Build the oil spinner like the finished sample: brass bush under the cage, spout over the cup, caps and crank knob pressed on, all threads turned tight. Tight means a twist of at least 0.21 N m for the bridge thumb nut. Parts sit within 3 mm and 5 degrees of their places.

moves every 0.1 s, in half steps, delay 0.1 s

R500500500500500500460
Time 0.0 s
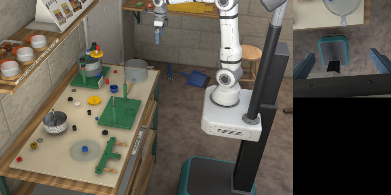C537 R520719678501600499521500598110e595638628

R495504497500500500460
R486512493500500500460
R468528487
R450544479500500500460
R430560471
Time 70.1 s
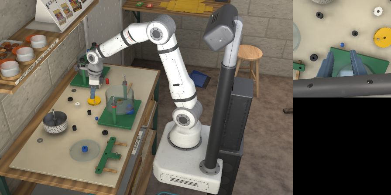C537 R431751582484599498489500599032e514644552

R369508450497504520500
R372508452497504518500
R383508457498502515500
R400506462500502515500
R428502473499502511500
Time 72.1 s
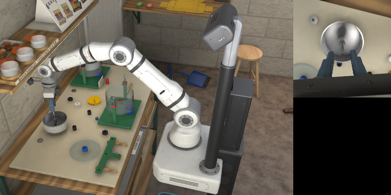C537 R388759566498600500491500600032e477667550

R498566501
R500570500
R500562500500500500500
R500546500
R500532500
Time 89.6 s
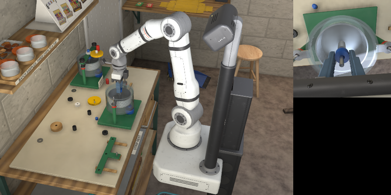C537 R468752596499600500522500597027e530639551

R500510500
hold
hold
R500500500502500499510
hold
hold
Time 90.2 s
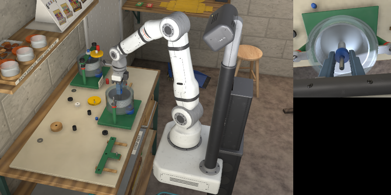C537 R468754596499600500522500597030e529640551

hold
hold
R500498500
R500490500
R500478500
R500460500
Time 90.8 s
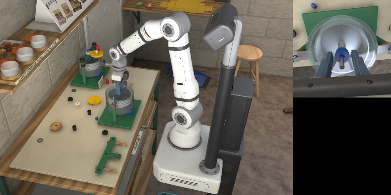C537 R468753596499600501522499597037e529639551

R500440500
R491438498500502500500
R472456498500506500500
R445490497500512500500
R418524498500520500500
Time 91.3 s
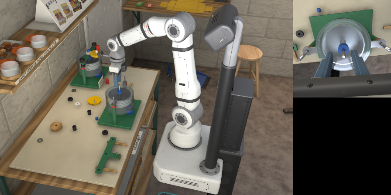C537 R464741596499600501525499597037e533638548

R401552497498524499500
R393570495498526499500
R396584494500524500500
R405598496501522502500
R420600496501518502500
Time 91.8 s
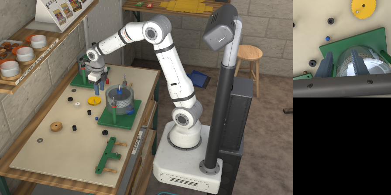C537 R440756595500600501544499590037e512646557

R433596498499516502500
R450576500501512502500
R466552499501508502500
R483526499
R494510500
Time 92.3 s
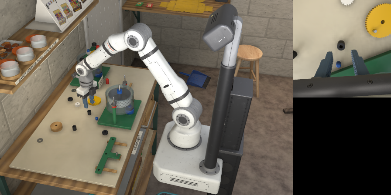C537 R426776594500600501554499584037e493658563

R500502500500500500500
hold
hold
R502510499500500500495
R502524499
R502542499
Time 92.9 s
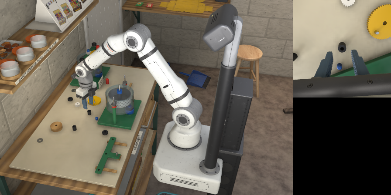C537 R426777594500600501554499584033e491659564

R500552500
R500546500
R500532500
R500514500
hold
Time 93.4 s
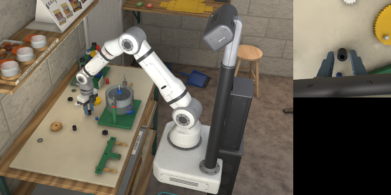C537 R426787594500600501554499584032e487663566

hold
R502500499500500500482
hold
hold
hold
hold
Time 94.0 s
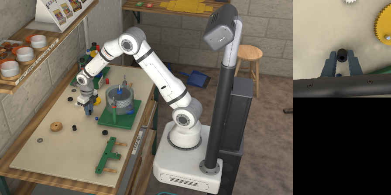C537 R426788594500600501554499584019e486663566

hold
hold
R500498500500500500494
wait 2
R500498500
R500486500
R504468499
R516442491500496500500
R530418483498492501500
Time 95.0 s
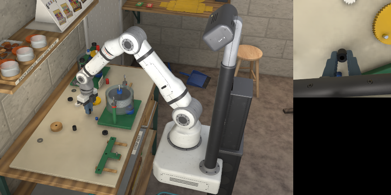C537 R426785594500600501554499584018e488662565

R549400469498486501500
R564392461500484500500
R570392455500482500500
R574392454499480498500
R578396453499478498500
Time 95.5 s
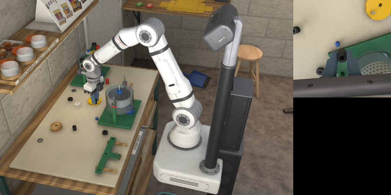C537 R439761587499600500544500590018e508647555

R581402450499478498500
R577414451499478498500
R569430457499480498500
R551452469499486498500
R534472480499490498500
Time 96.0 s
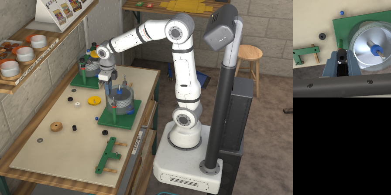C537 R458738575499600500527500596018e535638542

R516488489
hold
hold
hold
R500512500
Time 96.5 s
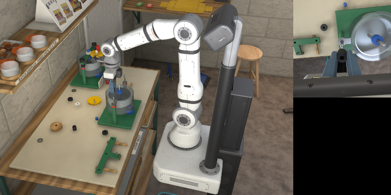C537 R462734572500600500522500597018e541637540

R502522499
R502530499
R500530500501500502500
R500526500
R500522500
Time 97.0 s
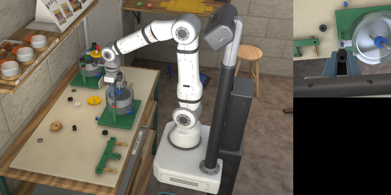C537 R462740572500600500522500597018e539637541

R500520500
R500522500
R500520500
R500516500
hold
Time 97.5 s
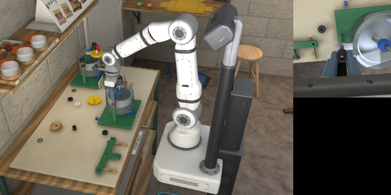C537 R462746572500600500522500597018e536637542

hold
hold
R500512500
R500524500
R500530500
R500528500
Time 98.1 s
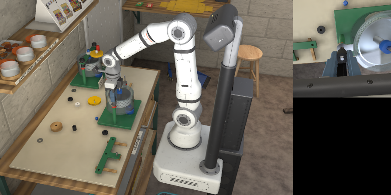C537 R462749572499600500522500597018e534638543

R500520500
R500510500
hold
hold
R500500500500500500514
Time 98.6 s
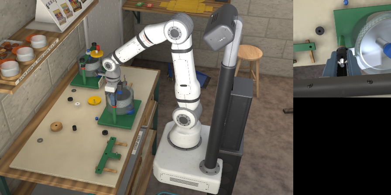C537 R462753572500600500522500597018e532638544

hold
hold
hold
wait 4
R501496502
R500486500
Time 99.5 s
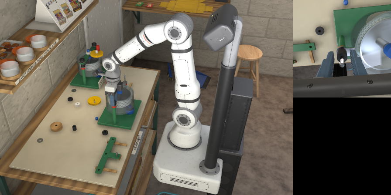C537 R462753572500600500522500597032e532638544

R500474500
R500456500
R498442501
R484450496
R467470493
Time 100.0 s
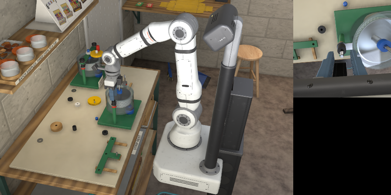C537 R462743572499600500522500597032e536637542

R445506491
R430534489
R416560484
R406572483
R402578484
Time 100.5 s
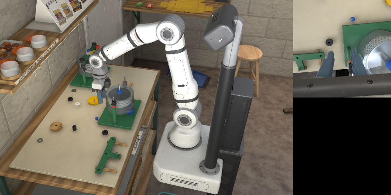C537 R446749569500600500522500597032e524640545

R400578485
R401576482
R403574482
R413568485
R426558488
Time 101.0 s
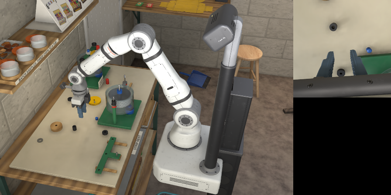C537 R422768565500600500522499597032e496652549

R448540492
R469524494
R487510498
R496502499500500500500
hold
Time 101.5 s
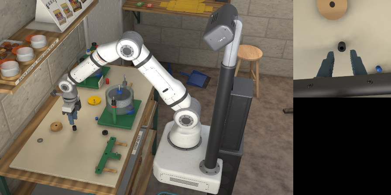C537 R412776563500600500522500597032e484660549

hold
hold
R502510501
R501524502
R500542500
R500552500
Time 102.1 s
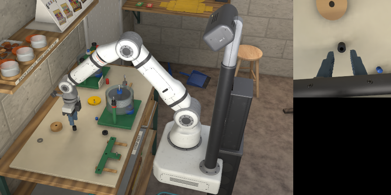C537 R412778563500600500522500597032e483661549

R502546499
R500532500
R500516500
hold
hold
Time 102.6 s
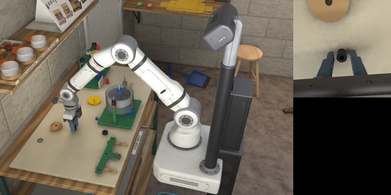C537 R412788563500600500522500597032e479666550

hold
hold
R500498500498500501482
hold
hold
hold
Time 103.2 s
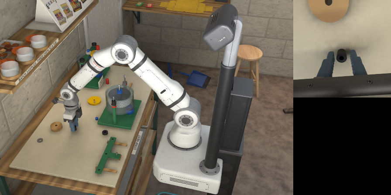C537 R412788563500600500522500597027e479665550

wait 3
R500500500500500500493
R500500500500500500504
hold
R502498499
R502488499
R505472503
R515452515
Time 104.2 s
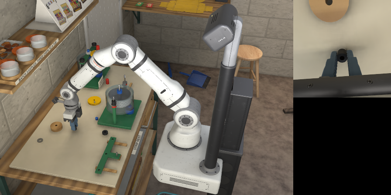C537 R412786563500600500522500597019e479665550

R529434529
R551424548
R568424562
R579426571
R579426573
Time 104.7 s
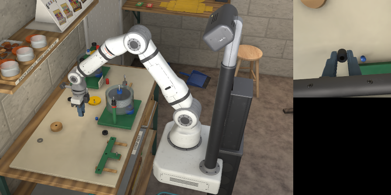C537 R423770574499600499522501597019e492655553

R579426573501500498500
R579426573
R580430575
R582436576
R585442580
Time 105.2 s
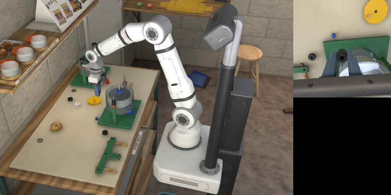C537 R443752592500600499522501597019e512645555

R588448581
R588452583
R588456581
R578462576
R566468562
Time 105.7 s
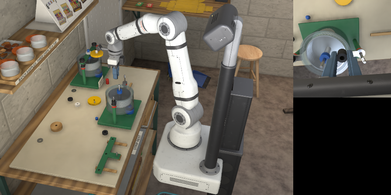C537 R465739612499600499522501597019e526641556

R546476545
R529486529
R514494513
hold
R500500500
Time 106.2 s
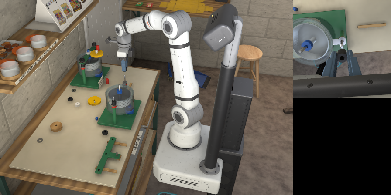C537 R473735621500600499522501597019e531640557

hold
hold
R500510500
R498520501502500499500
R498530501
R498530501
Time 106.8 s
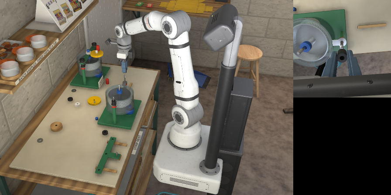C537 R473737621500600500522500597019e530640557

R500526500
R500520500
R500520500
R500520500
R500520500
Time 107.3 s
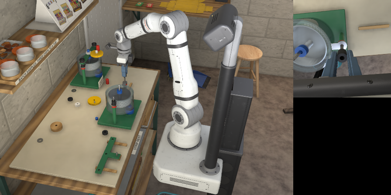C537 R473744621500600500522500597019e528641559

R500516500
hold
hold
R501506502
R501504504
R500504500
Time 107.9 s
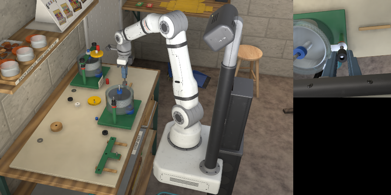C537 R473745621500600500522500597019e527641560

R499504496
R498504499
R498504501
R501500504
R506498500
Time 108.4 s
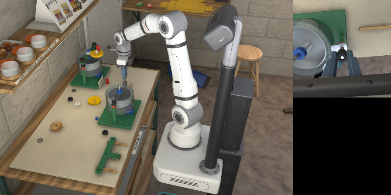C537 R473746621501600500522500597019e527642560

R504500501
R501502502
hold
hold
hold
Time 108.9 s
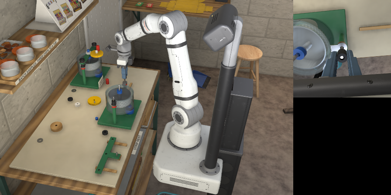C537 R473746621500600500522500597019e527642560

R500512500
R500524500
R500532500
R499528498
R499520498
R500510500
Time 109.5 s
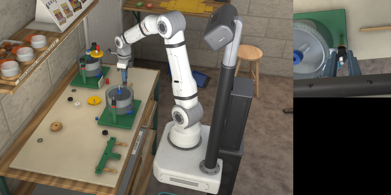C537 R473752621500600500522500597019e525643562

hold
hold
hold
R500500500500500500521
hold
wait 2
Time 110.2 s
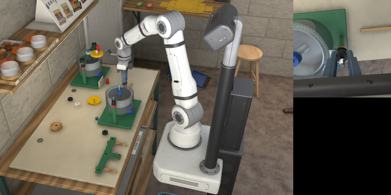C537 R473753621500600500522500597021e525643563

hold
hold
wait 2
R500492500
R500478500
R502458499
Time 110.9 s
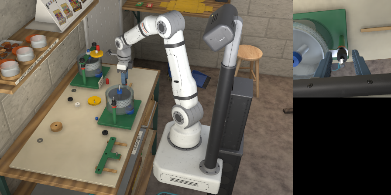C537 R473753621500600500522500597040e525643563

R501436498
R501432489
R498444471
R494464441
R490478407
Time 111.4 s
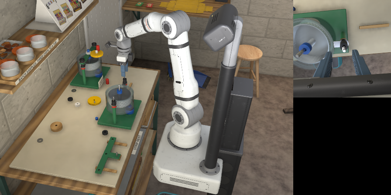C537 R473739618500600500522500597040e530640556

R489490380
R489496368
R489504366498500501500
R486510365
R486518365
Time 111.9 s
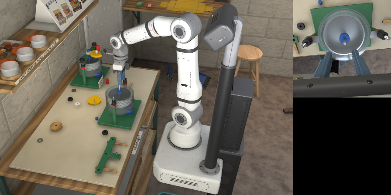C537 R470736590500600501522499597040e540637542

R486526365
R487538368
R488552372
R488564379
R489572382
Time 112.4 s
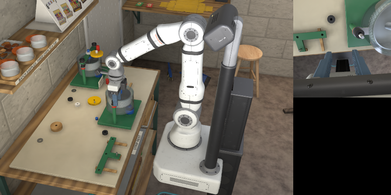C537 R467744557501600501522499597040e545637538

R488576385496500501500
R488576385
R488572391
R490566401
R492554421
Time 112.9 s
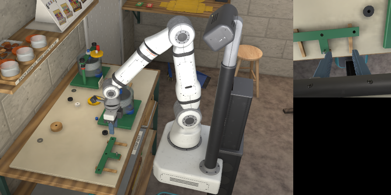C537 R465762529500600501522499597040e531638535

R495536447
R496520472
R499508488
hold
hold
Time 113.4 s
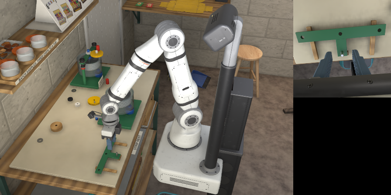C537 R464770517500600500522500597040e522640531

hold
R500510500
R500522500
R500540500
R500554500
R500562500
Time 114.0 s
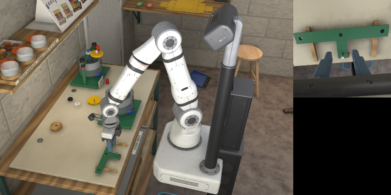C537 R464774516500600500522500597040e518641530

R499558498
R500544500
R500530500
R500516500
R500508500
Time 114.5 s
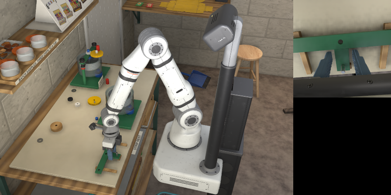C537 R464787516500600500522500597040e507646527

R500502500
hold
hold
R500500500500500500481
hold
hold
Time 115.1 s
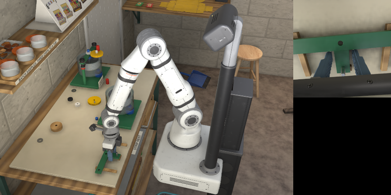C537 R464788516500600500522500597035e506647527

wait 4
R500498500500500500490
hold
hold
R500492500
R502482501
R507462509
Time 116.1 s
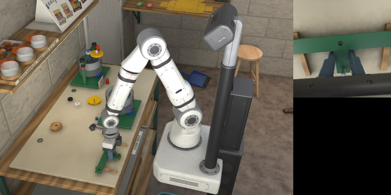C537 R464787516500600500522500597027e506647527

R517440522
R529422544
R544416566
R552416581
R550418588
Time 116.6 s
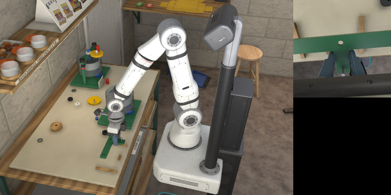C537 R470771526500600499522501597027e524640533

R545418591
R541418594
R535424600
R527436611
R515448618504502499500
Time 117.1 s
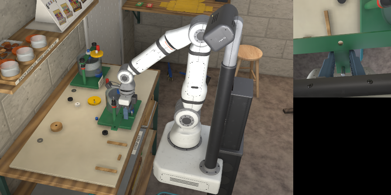C537 R481751550500600499522501597027e553637536

R504454624
R492456625
R482458626
R475462617
R471468604
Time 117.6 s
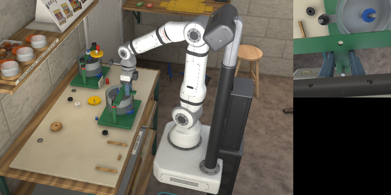C537 R480740580500600499523501597027e550637535

R474478578
R482486553
R489492528
R495496512
hold
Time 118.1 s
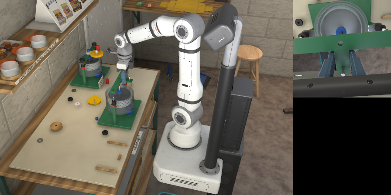C537 R475736595500600500523500597027e542637542

hold
R500498500
R500500500
R500508500
R499520498
R499528498
